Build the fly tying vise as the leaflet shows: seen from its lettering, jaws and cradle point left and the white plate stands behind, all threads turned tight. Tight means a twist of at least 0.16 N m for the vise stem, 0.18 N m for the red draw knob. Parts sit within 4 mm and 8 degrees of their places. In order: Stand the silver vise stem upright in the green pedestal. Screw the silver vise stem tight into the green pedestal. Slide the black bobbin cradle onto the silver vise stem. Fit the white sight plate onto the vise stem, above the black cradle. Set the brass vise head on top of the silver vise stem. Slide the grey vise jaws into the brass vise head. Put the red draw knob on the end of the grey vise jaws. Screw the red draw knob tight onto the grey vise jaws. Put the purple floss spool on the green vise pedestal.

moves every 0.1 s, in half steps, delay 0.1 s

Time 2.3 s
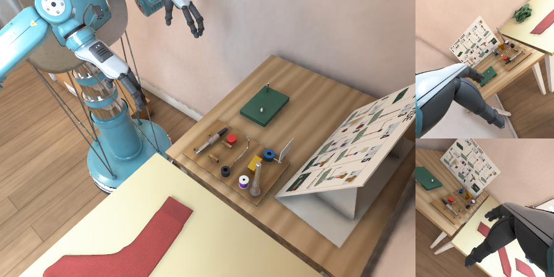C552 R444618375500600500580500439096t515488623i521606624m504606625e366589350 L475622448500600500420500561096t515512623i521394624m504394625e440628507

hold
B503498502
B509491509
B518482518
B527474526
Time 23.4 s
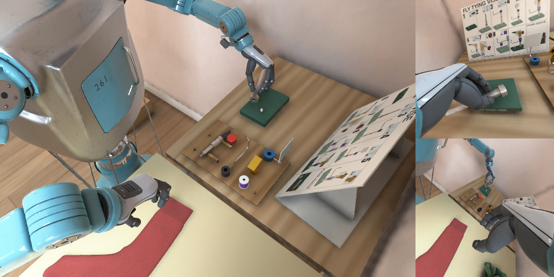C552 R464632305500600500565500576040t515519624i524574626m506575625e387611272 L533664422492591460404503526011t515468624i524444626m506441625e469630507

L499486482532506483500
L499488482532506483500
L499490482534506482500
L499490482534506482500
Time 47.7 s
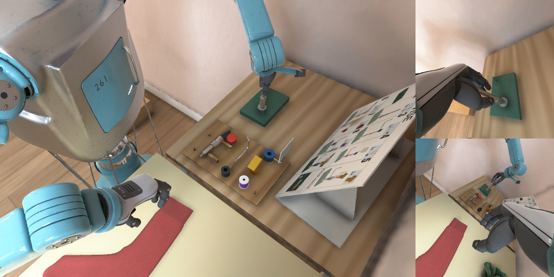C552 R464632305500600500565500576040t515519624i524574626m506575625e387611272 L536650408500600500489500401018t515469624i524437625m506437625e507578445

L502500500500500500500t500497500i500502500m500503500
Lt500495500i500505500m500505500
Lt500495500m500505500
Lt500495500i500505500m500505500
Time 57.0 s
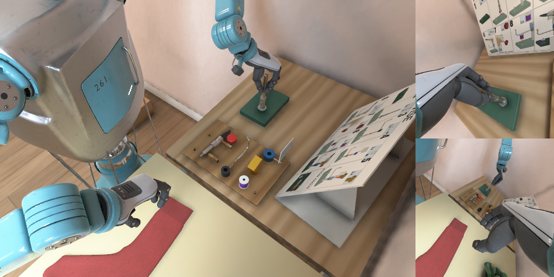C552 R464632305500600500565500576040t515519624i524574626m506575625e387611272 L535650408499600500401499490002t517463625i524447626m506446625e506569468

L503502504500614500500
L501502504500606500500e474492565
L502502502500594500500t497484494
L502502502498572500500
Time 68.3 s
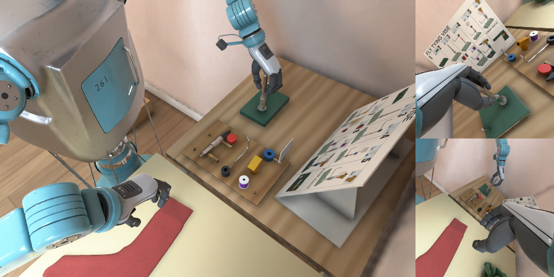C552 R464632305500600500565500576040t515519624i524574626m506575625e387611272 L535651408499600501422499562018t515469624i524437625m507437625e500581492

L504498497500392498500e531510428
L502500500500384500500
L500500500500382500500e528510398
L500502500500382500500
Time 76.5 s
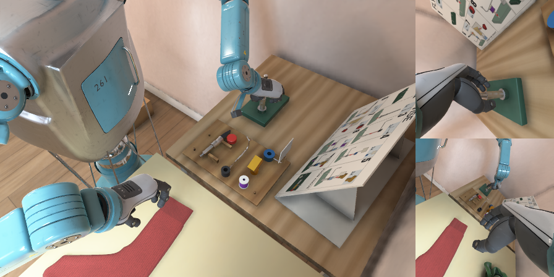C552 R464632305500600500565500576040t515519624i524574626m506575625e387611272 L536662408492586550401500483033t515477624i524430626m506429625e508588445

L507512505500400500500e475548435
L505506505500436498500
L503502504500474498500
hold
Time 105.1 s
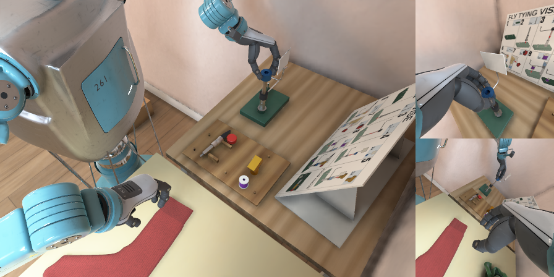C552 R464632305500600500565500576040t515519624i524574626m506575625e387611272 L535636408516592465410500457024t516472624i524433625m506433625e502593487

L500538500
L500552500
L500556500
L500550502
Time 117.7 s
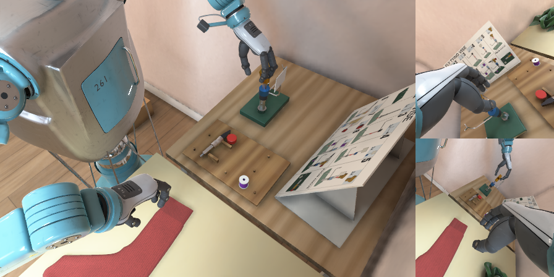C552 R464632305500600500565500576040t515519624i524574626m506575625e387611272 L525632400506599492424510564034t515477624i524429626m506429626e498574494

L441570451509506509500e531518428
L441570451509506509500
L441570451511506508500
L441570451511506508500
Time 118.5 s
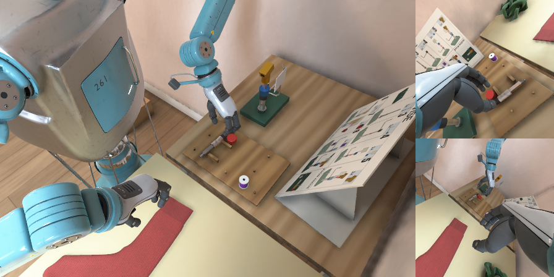C552 R464632305500600500565500576040t515519624i524574626m506575625e387611272 L501661380494600507429490570034t515477624i524429626m506429626e509586462

L476526479
L489512492500502502500
hold
hold
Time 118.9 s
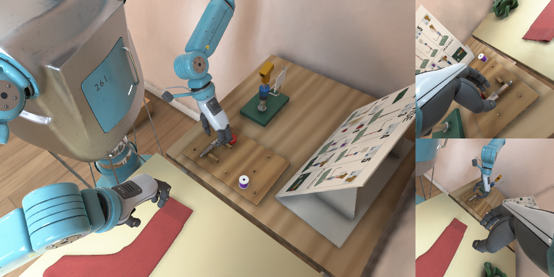C552 R464632305500600500565500576040t515519624i524574626m506575625e387611272 L496666376492599510430488570034t515477624i524429626m506429626e509590454

hold
hold
L502518500497500496500t500497500i499502500m500501500
L504536501495500495500t501492499i499504499m500504499
L502542502495500497500t500497500i500503500m500503500
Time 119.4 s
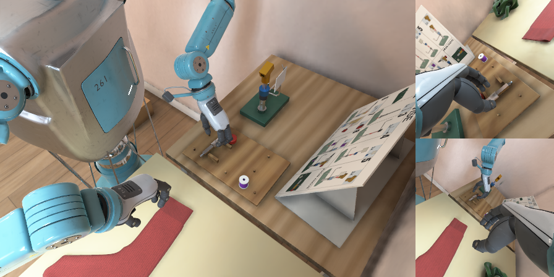C552 R464632305500600500565500576040t515519624i524574626m506575625e387611272 L497667376493599509430489571033t515477624i524429626m506429626e509591454

L502534500t500495499i500503499m500503499
L500520500t500490497i500506499m500505498
L500508500t500501500i500501500m500501500
hold
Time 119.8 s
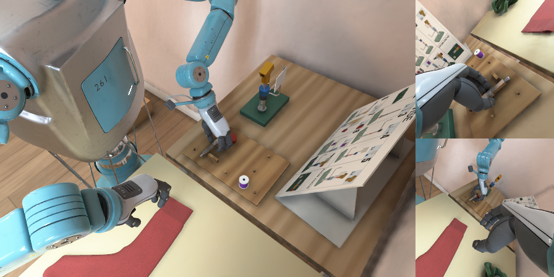C552 R464632305500600500565500576040t515519624i524574626m506575625e387611272 L497674376494600507430491571022t515470623i524433625m506433624e508597454

Lt499507502i500497501
hold
Lt500496500i500503500m500504500
Lt500494500
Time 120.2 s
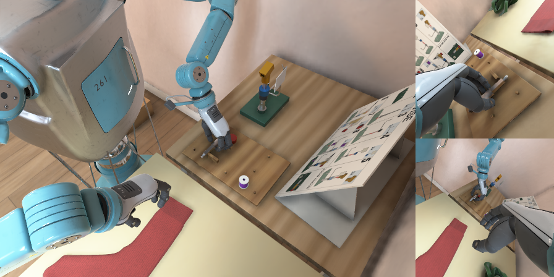C552 R464632305500600500565500576040t515519624i524574626m506575625e387611272 L497674376494600507430491571025t515473624i524435625m506433625e508597455

Lt500493500m500505500
Lt500495500i500504500m500505500
Lt500495500m500504500
Lt500501500i500504500m501500500
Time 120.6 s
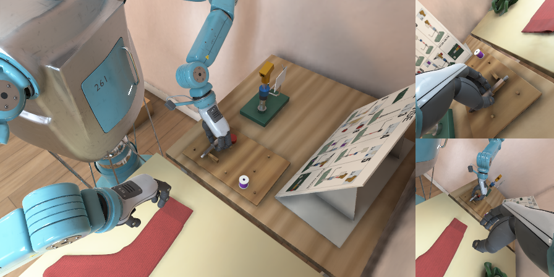C552 R464632305500600500565500576040t515519624i524574626m506575625e387611272 L497674376494600507430491571016t515468625i524436625m506438625e508597455

Lt500498500i500501500m500501500
Lt501491497i499503499m500504498
Lt501483495i499506498m499508497
Lt502480493i498509497m499510496
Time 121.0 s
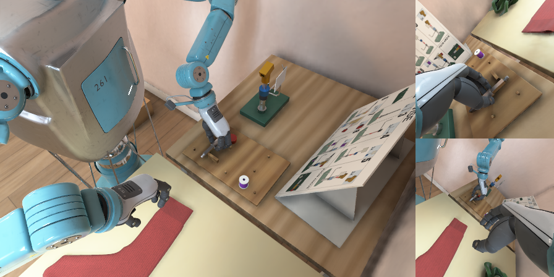C552 R464632305500600500565500576040t515519624i524574626m506575625e387611272 L497674376494600507430491571015t515468625i524437626m506439626e508597455

R508506513500494500500 L500492500
R522516535500482500500 L500472502i499510497e502476502
R535526557500472500500 L508448511497500496500e505458515
R547532576500462500500 L517430530497502492500t501482494
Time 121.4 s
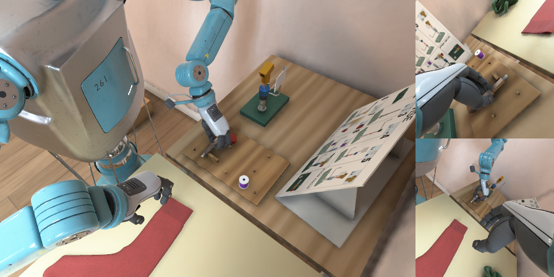C552 R465633307500600500562500578040t515519624i524574626m506575625e391613272 L497673376494600507430491571013t516466624i523438625m506439625e508595455

R552536585500458500500 L526424550496504490500
R555538588500456500500 L537424567494506487500
R553540589500456498500 L540428575494508485500
R553538589500456498500 L541428577493508483500e471452608
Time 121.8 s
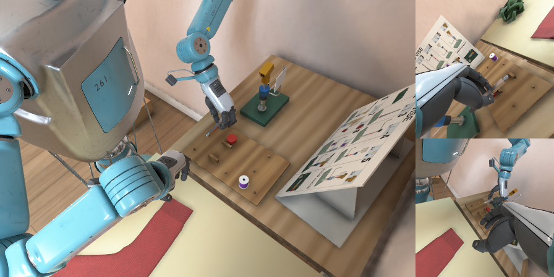C552 R475640322500600500539500592040t515519624i524574626m506575625e412623279 L501659384500600504431497572013t515466624i524438625m506439625e508585468

R553538589500456500500 L541428577493508483500
R555540588500456500500 L541430577494508485500
R555540588500456498500 L541430579493506483500
R553538589500456498500 L543430578491506481500
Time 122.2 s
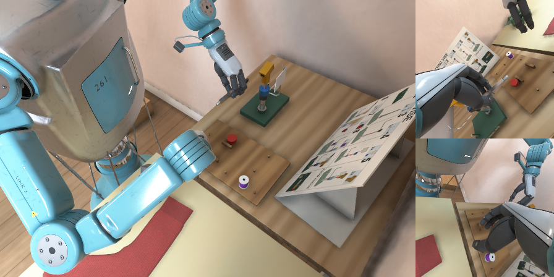C552 R488649344499600500503500600040t515519624i524574626m506575625e432629292 L512642402514599498436511576013t515466624i524438625m506439625e500577492

R553538589500456500500 L547432576486508476500
R555538588500456500500 L550434573479510469500
R552538587500456498500e574464585 L553440564473510460500
R550538583500458498500e572446582 L555448554466508453500
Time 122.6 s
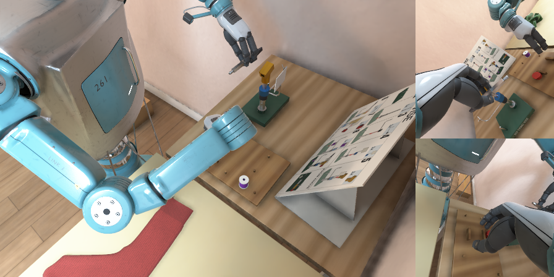C552 R499657362499600500470500595040t515519624i524574626m506575625e450627310 L522627417530594486445530578013t515466624i524438625m506439625e482579515

R541530564500468498500e556452574 L547466539467506457500
R526518538500480498500 L530484524475506468500
R516510522502490500500 L518492509482504475500
R510508515502492500500 L515494504484504478500
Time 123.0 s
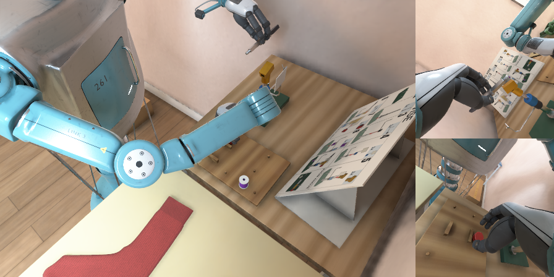C552 R507664376500600500448500585040t515519624i524574626m506575625e462618325 L532619425555576465462560570013t515466624i524439625m506439625e467586525

R511508517500492500500 L517494505484504478500
R508506513500494498500 L519496507482504479500
Re505492503 L519496503480504477500
L516498499480504477500
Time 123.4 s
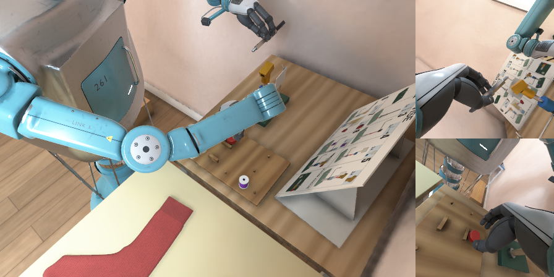C552 R509665379499600500444500583040t515519624i524574626m506575625e464616331 L536617426563564456472571564013t515467625i524439625m506439625e466588525

L516498497480504475500
L522498500477504471500
L531498501469506460500
L536508500462508455500
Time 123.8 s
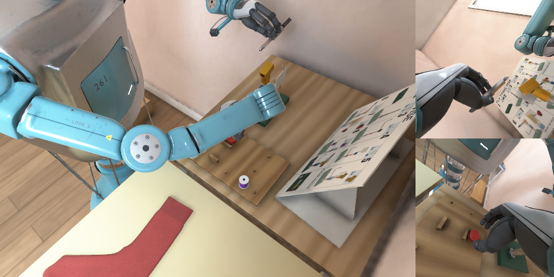C552 R510665380500600500443500582040t515519624i524574626m506575625e464616331 L540616426572545447487584553013t515467625i524439625m506439625e470590523

L534530499462508455500
L526546498470506464500
L512552498484504478500
L504542499494500491500
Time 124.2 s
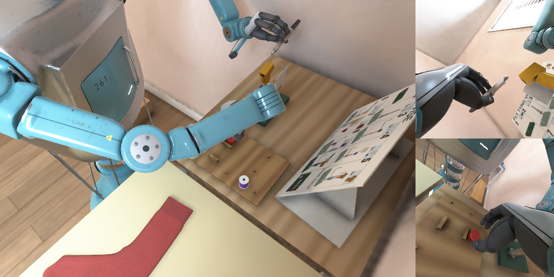C552 R510665380500600500443500582040t515519624i524574626m506575625e464616331 L548620426576504435519594529013t515467625i524439625m506440625e484599511

hold
hold
L500498502
hold
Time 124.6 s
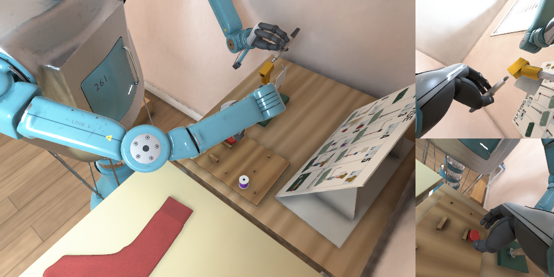C552 R510665380500600500443500582040t515519624i524574626m506575625e464616331 L548626425576499435523594526013t515467625i524439625m506440625e487603508

L500500500
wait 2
L500500500500500498500
L498502498497502494500
L495504497496502490500
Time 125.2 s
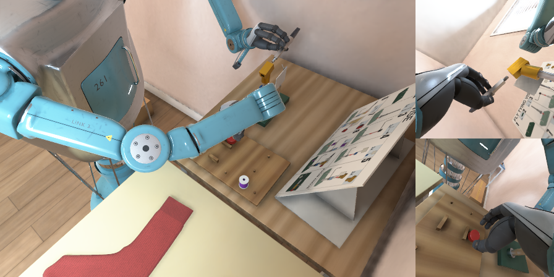C552 R510665380500600500443500582040t515519624i524574626m506575625e464616331 L548626426576499435523594526013t515467625i524439625m506440625e487603508

L495504495496500488500
L495502495496500490500
L495502493
L492504491
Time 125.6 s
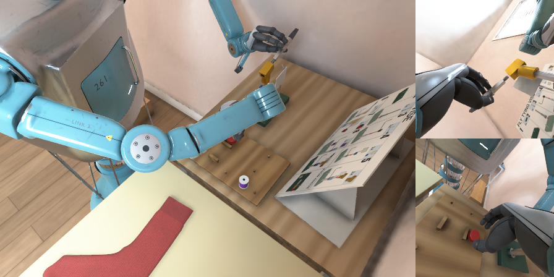C552 R510665380500600500443500582040t515519624i524574626m506575625e464616331 L547626425575492435531592523013t515467625i524439625m506440625e488605505

L492504491
L493502493
L493502493
L493504493
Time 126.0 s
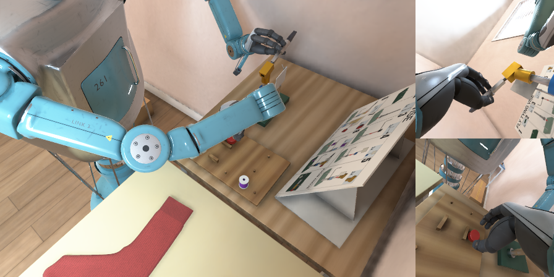C552 R510665380500600500443500582040t515519624i524574626m506575625e464616331 L546627423575492435531592523013t515467625i524439625m506440625e488606504

L495504493e505498495
L495504493
L492502491
L492502491
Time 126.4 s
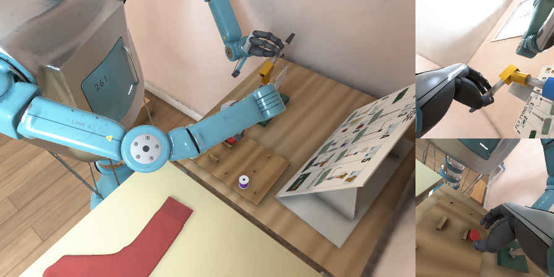C552 R510665380500600500443500582040t515519624i524574626m506575625e464616331 L544628421575492435531592523013t515467625i524439625m506440625e489606504

L492504491
L493504493
L493504493
L495502493
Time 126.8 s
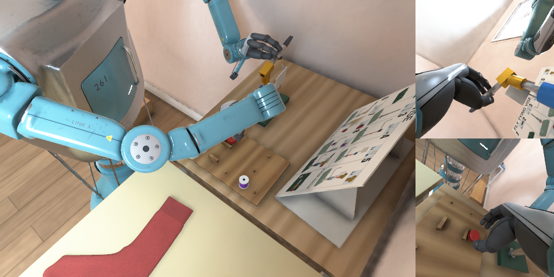C552 R510665380500600500443500582040t515519624i524574626m506575625e464616331 L543629420575492435531592523013t515467625i524439625m506440625e489607503

L495502493
L493504493
L493504493
L492504491
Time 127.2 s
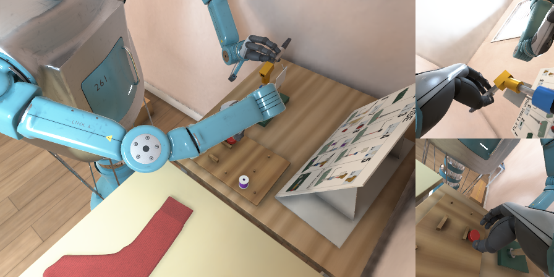C552 R510665380500600500443500582040t515519624i524574626m506575625e464616331 L542630418575492435530592523013t515467625i524439625m506440625e489608502

L494502491
L492502491
L493504493
L495504495
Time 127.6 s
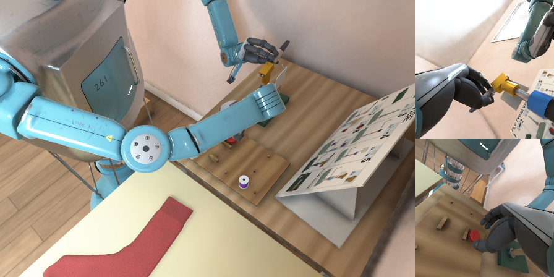C552 R510665380500600500443500582040t515519624i524574626m506575625e464616331 L540630416575492435530592523013t515467625i524439625m506440625e490609502

L497502496
hold
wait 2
Lt501490497i499505499m500505498
Lt500499500i500501500m500501500
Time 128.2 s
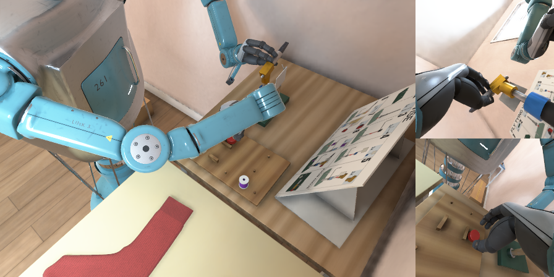C552 R510665380500600500443500582040t515519624i524574626m506575625e464616331 L540631416575492435531592523013t515467625i524439625m506440625e490609501

Lt500501500i500499500m500499500
Lt500501500i500498500m500498500
Lt500501500i500497500m500497500
Lt500502500i500497500m500497500
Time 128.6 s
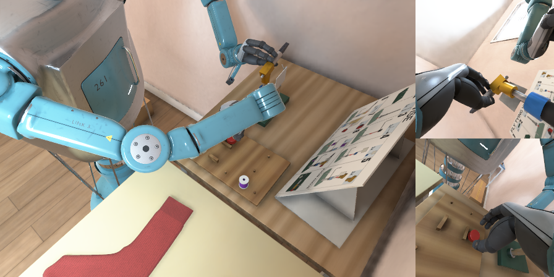C552 R510665380500600500443500582040t515519624i524574626m506575625e464616331 L540631416575492435531592523017t515469625i524437625m506438626e490609501

Lt500508499i500492500m500492500
Lt500508499i500495500
Lt500506499
Lt500502500
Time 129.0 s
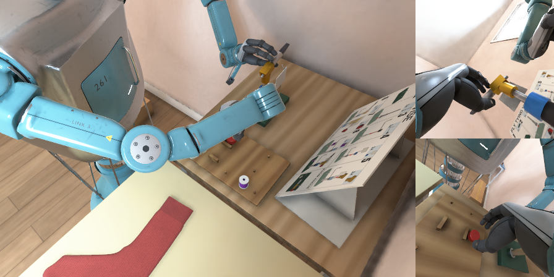C552 R510665380500600500443500582040t515519624i524574626m506575625e464616331 L540631416575492435531592523029t515475624i524431626m506432626e490609501

L502498502500500502500t500499500
L507496505501502508500
L509492507504500514500
L507492507511496518500
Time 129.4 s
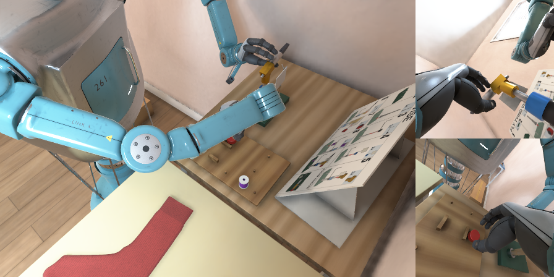C552 R510665380500600500443500582040t515519624i524574626m506575625e464616331 L540630416575494434528593523032t515477624i524431626m506430626e490608502

L507490507518492521500
L505490503522488525500
L502490502523486527500
L500492500523486527500
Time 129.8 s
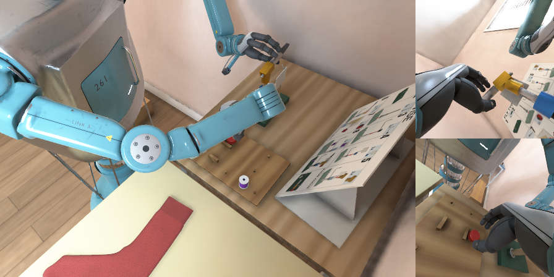C552 R510665380500600500443500582040t515519624i524574626m506575625e464616331 L542629417578513439512593535031t515476624i524431626m506430626e486603509

L500494498523488527500
L499494496524488526500e487470518
L499494496524486526500
L501494496523486527500
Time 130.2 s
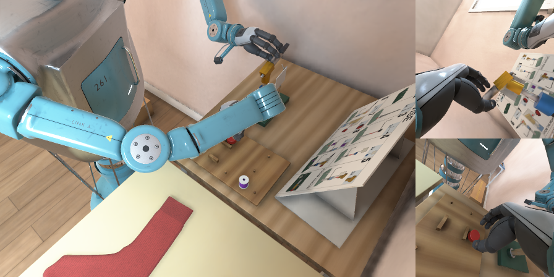C552 R510665380500600500443500582040t515519624i524574626m506575625e464616331 L542629417579538451491586551031t515476624i524431626m506430626e482597514

L501494496523488529500
L501494496523488529500
L501494496525486528500
L503498495525486528500
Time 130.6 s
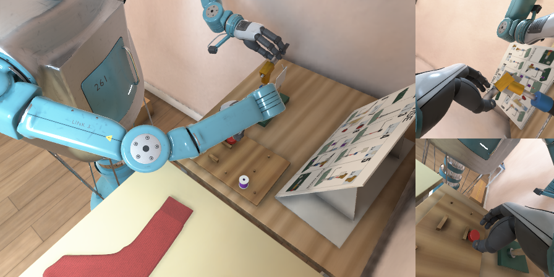C552 R510665380500600500443500582040t515519624i524574626m506575625e464616331 L542628417574557464472574561031t515476624i524431626m506430626e482592515

L503498495525486528500e527458477
L503498495525486528500
L503498495525486528500
L503498495523486529500
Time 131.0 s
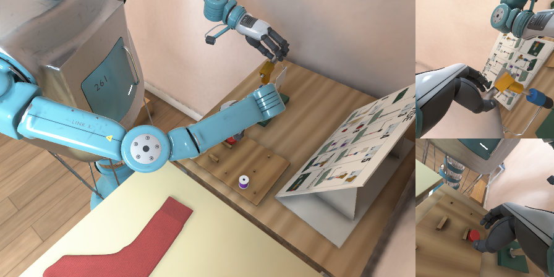C552 R510665380500600500443500582040t515519624i524574626m506575625e464616331 L542628417562577485450552569031t515476624i524431626m506430626e487583510

L503498495523486529500
L505498495525486528500e531446451
L503500495520488523500
hold
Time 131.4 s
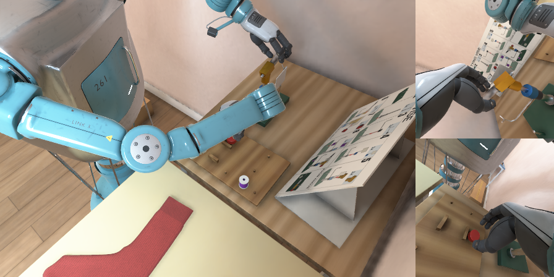C552 R510665380500600500443500582040t515519624i524574626m506575625e464616331 L542628417547588503437532571031t515476624i524431626m506430626e493574502

L500500500503498504500
hold
hold
L500500500
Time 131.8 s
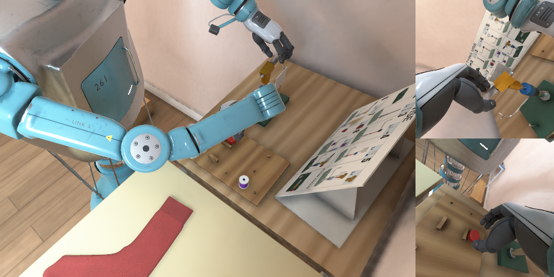C552 R510665380500600500443500582040t515519624i524574626m506575625e464616331 L542628416540591511432522570031t515476624i524431626m506430626e494571499

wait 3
Lt500495500i499506500m500506500
hold
Li500506500m500506500
Lt500496500i500506500m500506500
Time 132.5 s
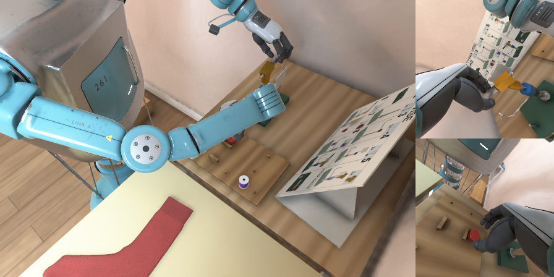C552 R510665380500600500443500582040t515519624i524574626m506575625e464616331 L542628416540591510432522570024t515473624i524435626m506434626e494571499

Lt500496500i500506500m500506500
Li500506500m500506500
Lt500499500i500501499m500506499
Lt500497499i500503499m500502499
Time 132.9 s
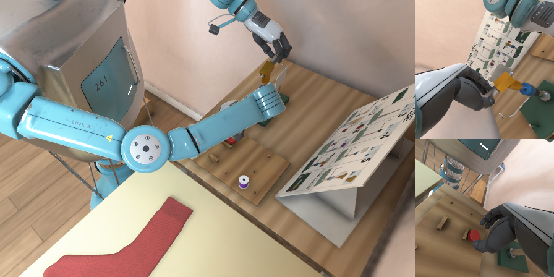C552 R510665380500600500443500582040t515519624i524574626m506575625e464616331 L542628416540591510432522570015t516470625i524440626m506440626e494571499

Lt500490497i499506498m500504498
Lt501483494i498509497m500506496
L500502500500500502500t501481494i498510497m500508496
L500502498499498504500
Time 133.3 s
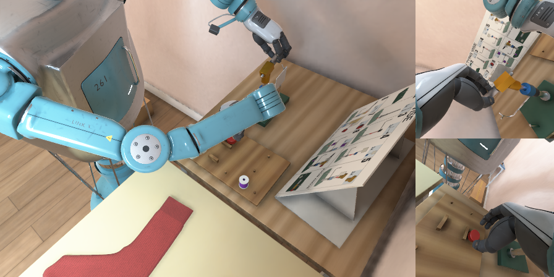C552 R510665380500600500443500582040t515519624i524574626m506575625e464616331 L542628416540591510432522570013t515468624i524441626m506441625e494571499

L497504496i498510497
L497504496498500502500m499508496
L497504496t502483494
hold
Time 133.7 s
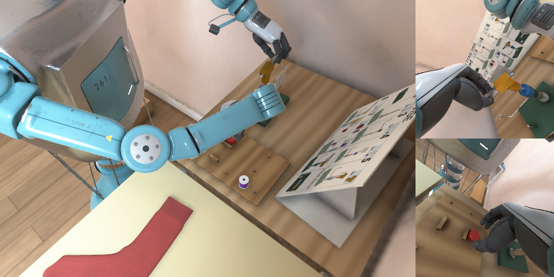C552 R510665380500600500443500582040t515519624i524574626m506575625e464616331 L542628416538592510431521569012t515468624i524441626m507441625e495571498

hold
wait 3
R500520500
R498538500e500500502
R498542500498500502500e501496504
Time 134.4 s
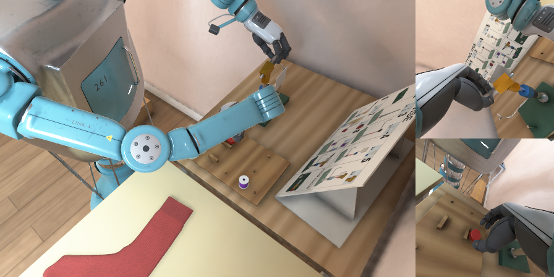C552 R510666380500600500443500582040t515519624i524574626m506575625e464616331 L542628416538592510431521569012t515468624i524441626m506441625e495571498

R500534498e503496504 Lt503482495
R500520500500500500500e500500502
Re500498498
hold
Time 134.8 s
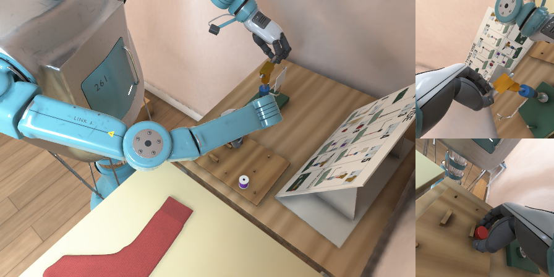C552 R509674380499600500443500582040t515519624i524574626m506575625e464616332 L542628416538592510431521569012t515468624i523441626m506441625e495571498

R500502500
hold
R500500500t500505500i500494500m500495500
hold
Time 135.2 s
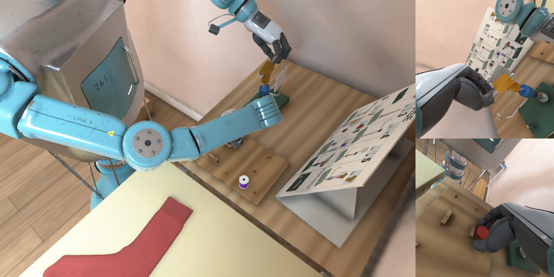C552 R509674379500600500443500582040t515519624i524574626m506575625e464616332 L542628416538592510431521569012t515468624i524441626m506441625e495571498

Rt500505500i500494500m500495500
Rt500505500i500494500m500495500
Ri500494500m500495500
Rt500504500i500494500m500495500
